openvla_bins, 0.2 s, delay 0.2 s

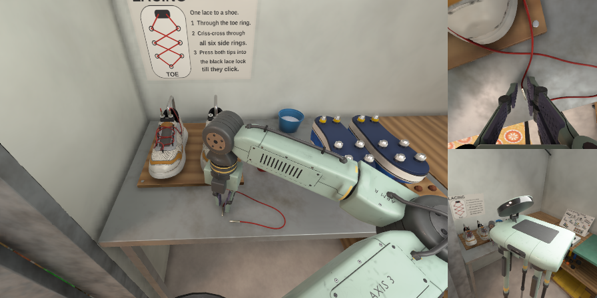R -1 150 569, 0 75 66, 95 20 -23, 18. Base. Head -17 41. Camera 515, 0 -75 -66

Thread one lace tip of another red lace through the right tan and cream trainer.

128 130 129 128 128 128 1 128 128 128 128 128
